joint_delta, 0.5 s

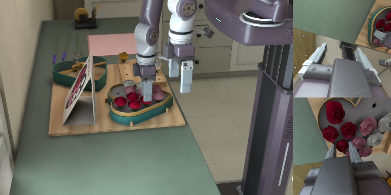R joints -37 57 27 80 0 15 38, 380 51 92, 0 0 -100, -1 -100 0, 43. L joints 13 18 32 122 0 9 -8, 317 251 240, -1 0 -100, 10 -100 0, 94. Torso joints 878. Base. Camera 586 1281 769, -14 -86 -48, -99 16 1

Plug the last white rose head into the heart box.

R587371571655492404421503 L500501500499500500500500
